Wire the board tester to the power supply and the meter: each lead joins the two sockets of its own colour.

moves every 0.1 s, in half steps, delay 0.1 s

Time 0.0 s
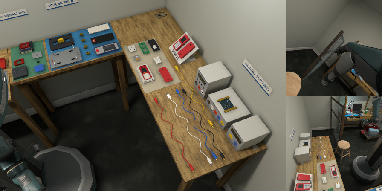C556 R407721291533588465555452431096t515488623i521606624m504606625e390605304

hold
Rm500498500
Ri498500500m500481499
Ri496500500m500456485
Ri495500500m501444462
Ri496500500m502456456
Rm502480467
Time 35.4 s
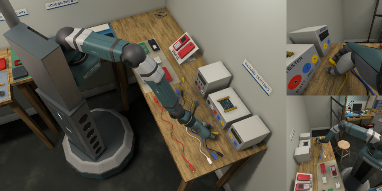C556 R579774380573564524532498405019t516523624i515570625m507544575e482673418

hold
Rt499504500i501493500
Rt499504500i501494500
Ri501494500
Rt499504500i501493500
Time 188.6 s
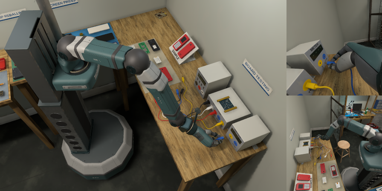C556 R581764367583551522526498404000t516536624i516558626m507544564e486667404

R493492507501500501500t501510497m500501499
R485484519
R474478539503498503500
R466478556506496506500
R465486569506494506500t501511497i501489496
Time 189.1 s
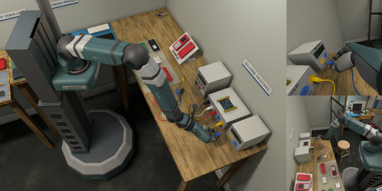C556 R577761372582552524527501404000t516536624i516558626m507545563e485661405

R469498576504492504500t502513496i502487495
R480508570504492504500t502515495i502484494
R493516560504492504500t503517494i503483493
R507520542501494501500t502511497i502489496m500500499
R518520525500494500500t502510497i502490497
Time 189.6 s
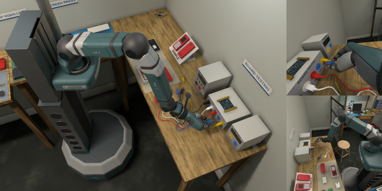C556 R572762390578554532534506406000t517536624i516558625m507545563e486655413

R519518512t501510497
R513512507
hold
hold
R500500500
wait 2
R504500501
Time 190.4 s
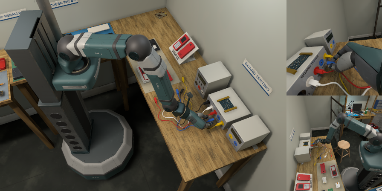C556 R574765392578554533536506407000t517536624i516558626m507545562e487658414

R507500501500498503500
R510500504
R513498504
R510500504
R509500503
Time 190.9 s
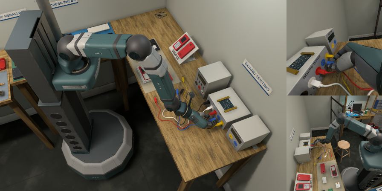C556 R577765393577555534537506407000t517536624i516558626m507545562e488659414

R507500501500500500500
R507500501
R506500503
R506500503500500500500
Rt502510497
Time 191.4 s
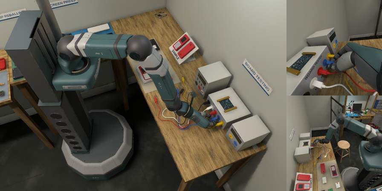C556 R579765394576554534537506407000t516536624i516558626m507545562e488659415

Rt503511497i501489496
Rt503513496i502487495
Rt503515495i502485494
Rt503517494i503483493
Rt503521492i503479491m500500501
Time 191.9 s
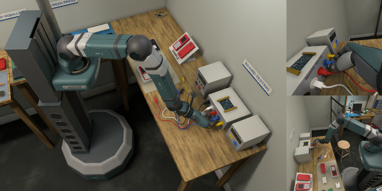C556 R579765394576554534537506407000t517536625i516557625m507545562e488659415

R504500501t503523490i504478490
R509502503i502477489
R511502505500498500500t501523490i495480490
R510502507i500478490
R509502505
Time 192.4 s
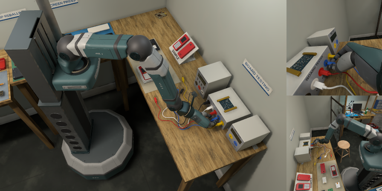C556 R580765394577554535538506408000t513536624i516557625m507545563e488660415

R507504504
hold
hold
hold
R500502503
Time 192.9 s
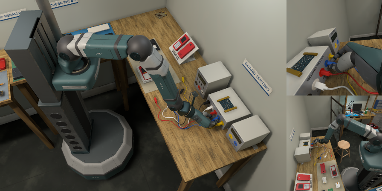C556 R581765394577554535538506408000t513537624i518557625m507545563e489660415

R497502503t504518494i501483493
R497502503t501506498i500494498
Rt500499500i500501500
Rt500497500i501503500
hold
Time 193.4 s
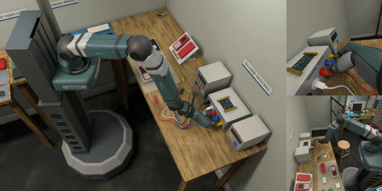C556 R580765394576554535538506408002t513535624i518559626m507545563e488660415

hold
R500500500
R493502496
R486504492499502499500
R481506491
R483506489501504499500t500499500i499500500m500500502
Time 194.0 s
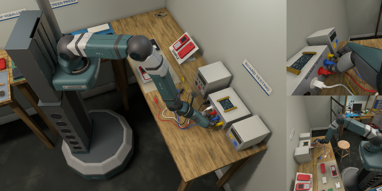C556 R578766393577554534537506407005t513533624i518560625m507545563e488660414

R490504493m500499503
Rt501499500i498500500m500499506
Ri498501500m500499507
Rt501500500m499500506
Rt501500500m499500505
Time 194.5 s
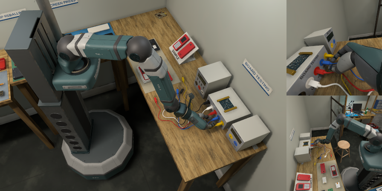C556 R576767392578554533536506407005t514532624i516561625m507544570e488660414

Rm500500502
Rm500500502
R499500501
R497498503t501504500i500495500
Rm500500501
Rt500504500i500495500
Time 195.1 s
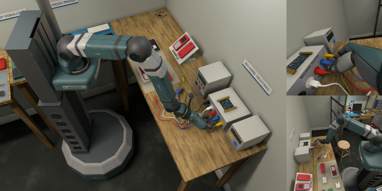C556 R576766392578554533536506407003t515534624i516560626m506544574e488660414

Rt500504500i501495500
Rt500504500i501495500
Rt500502500i501494500
Rt500504499i500494498
Rt501509497i502489496m500500497
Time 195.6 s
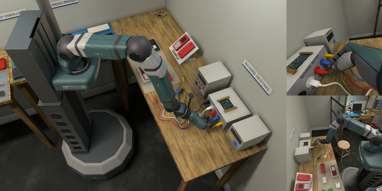C556 R576766392578554533536506407000t515537625i516555626m506544574e488660414

Rt501514495i502486494
Rm500500497
Rt501509497i502491497m500500497
Rt500507498i501493498m500500497
Rm500500497
Rm500500497
Rt501507498m500500497
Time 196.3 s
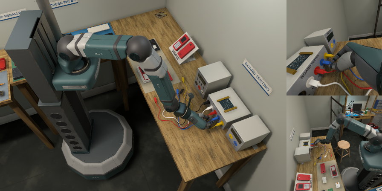C556 R576766392578554533536506407000t515538624i516554626m506544568e488660414

hold
R503500500
R506500503
R507500504500498500500t501508498i502491497m500501499
R509498503t501509498i502490497m500501498
R511498503t501511497i502489496
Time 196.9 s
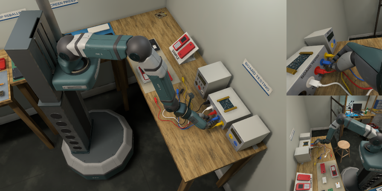C556 R576766393577554534536506407000t514538625i517554626m506544565e488660414

R513498504t502512496i502487495m500500498
R514498505t502514496i502486495
R514498505499498499500t503515495i503485494
R516498507
R517498508i503484494
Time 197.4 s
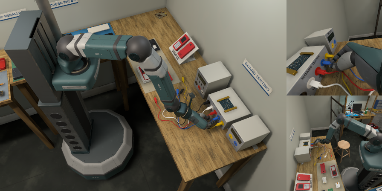C556 R577766392577554534536506407000t513539625i517554626m506545563e488660414

R519500509m500501499
R519502509500498500500
hold
R514502505
hold
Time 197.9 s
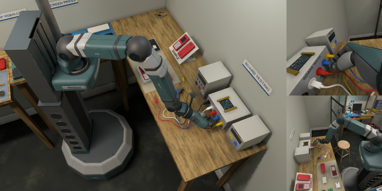C556 R578766393577554534537506407000t514538625i517554626m506545562e488660414

hold
R507502504
R500500503500500500500
R499502501t502510496i501490496m500499503
R500502503t501501499i499500499m500499506
Rt501495499i499507499m500498509
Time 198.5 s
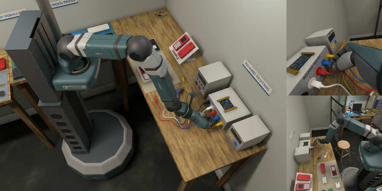C556 R578766393577554534537506407000t514538625i517554626m506545564e488660414

Rt501494500i499508499m500499506
R500500500t501493500i499508499m500500503
Rt500496500m500500502
Rt500499500i500501500m500500502
R499498501i500499501m500500502
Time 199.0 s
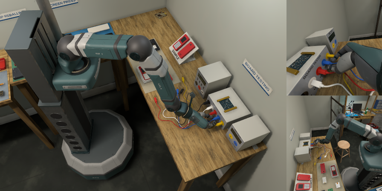C556 R578766393577554534537506407007t515531624i515563625m506544572e488660414

R494492500m500500502
R486482495501502499500
R471460487501504499500
R460444484500504500500
R463444487500504500500
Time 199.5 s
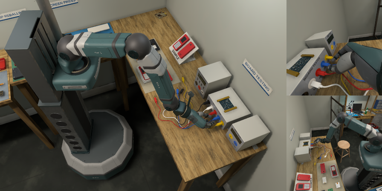C556 R574762392578554533535506407006t515532624i516562626m507544574e486655414

R471456489500504500500
R486476495
R496492499
hold
hold
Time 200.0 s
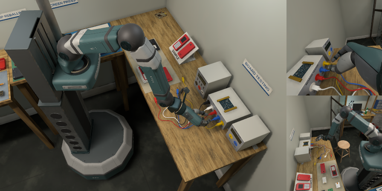C556 R568752389579554531533506406006t515532624i516562626m507544574e481645413

R511508494497500500500
R522518488494498500500
R534530482494498500500
R540536478493498499500
R539536482493498499500
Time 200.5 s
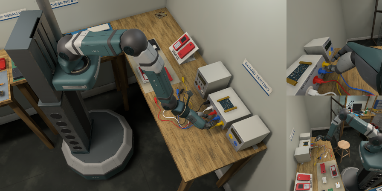C556 R575758386578555530534502406006t515532624i516562626m507544574e485653412

R529536489
R520532497497498500500
R513526501
R507520501
R503512500
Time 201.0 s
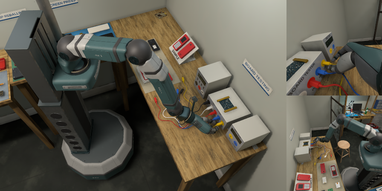C556 R580766385578555530536500407006t515532624i516562626m507544574e488662411

R500506500
hold
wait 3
R500498500t500504500i501495500
hold
Rt500504500i501494500
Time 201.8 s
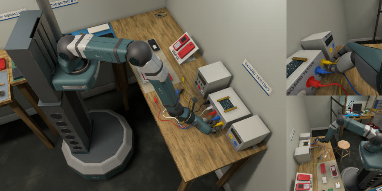C556 R580766385578555530536500407002t515534624i516558626m507544574e488663411

Rt500504500i500494500
Rt500504500i500494500
Rt500504500
Rt500502499
Rt501508498i502490497m500500498
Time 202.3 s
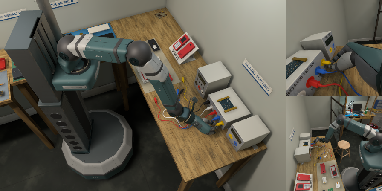C556 R580766385578555530536500407000t515537625i516554626m507544574e488663411

Rt501512496i503485495m500500497
Rt501514496i503485495
Rt501514495i502485494m500500497
R501500501500500500500t501515495i501485494m500500497
Rm500500497
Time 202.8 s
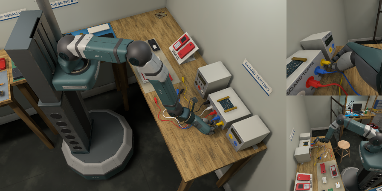C556 R580766385578555530536500407000t515537625i516552626m507544570e488663411

R500500503m500500497
Rm500500497
hold
Rm500500497
R501500501
R506500503
R507498504m500501498
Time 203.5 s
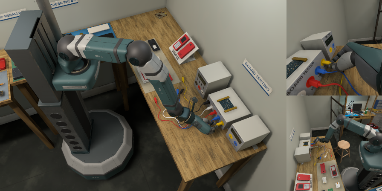C556 R580766385578555530536500407000t515538624i516553626m507544565e488663411

R510498504
R513498504500498500500
R513498504
R514498505
R516500510
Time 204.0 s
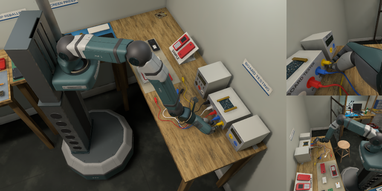C556 R581766385578556530536500407000t514538624i516553626m507545563e488663411

R516498510
hold
hold
hold
R507500504
R499502501499500499500
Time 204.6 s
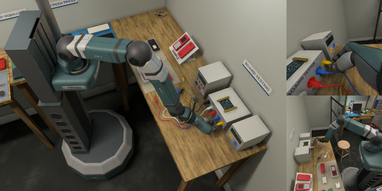C556 R581766385577556530536500407000t514538624i516553626m507545563e488663411

Rt502509497i502490496m500500502
R501500501500500500500t501500499i500500499m500499507
Rt500494500i499507499m500499507
Rt501493500i499508499m500500506
R501500499t501493500i499509499m500501504
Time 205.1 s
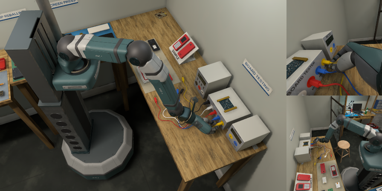C556 R581766385578556530536500407001t515535624i516558625m507544570e488663411

Rt500497500i499507500m500500502
R499500499i500502500m500500502
R497498500i500499501
R493490499m500500502
R487480496500502500500
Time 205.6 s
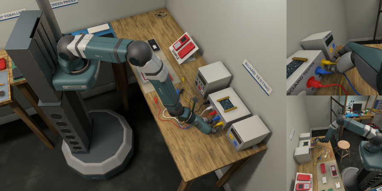C556 R580766385578556530536500407007t515531624i515563625m507544573e488663411

R473460491500504500500m500499501
R461444485500504500500
R461444485500504500500
R470456491500504500500
R484476496
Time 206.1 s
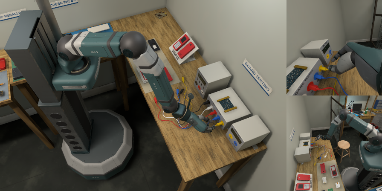C556 R572753381579555527532500405006t515531624i515562626m507543574e482649410

R496492499
hold
hold
R493500513494496503500t501495501i500505500
R485500527487490507500
R473500552478482512500t500496500
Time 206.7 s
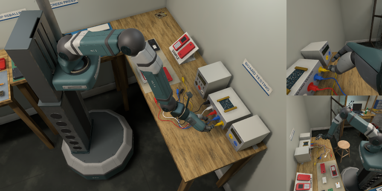C556 R570752383577557527534498406009t515530624i515563626m507543574e481647411

R464500570469474515500
R455500582464470515500
R454500586461468512500
R454500589459466508500
R454498589459466505500
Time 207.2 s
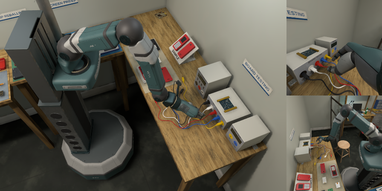C556 R558753402563574524558476422013t515527624i516566626m507543574e480639419

R454498589459466505500
R457500589462466508500
R458506587464464512500
R461510584465464519500
R464520579468466525500
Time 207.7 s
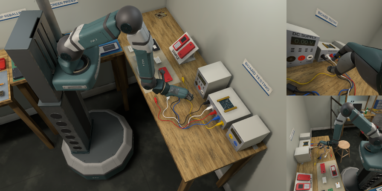C556 R547754422552584514578459454013t515527624i516566626m507543574e480636428

R466528573472466529500
R469534567475466532500
R473534560478468529500
R478526546485476522500
R487516531490484516500
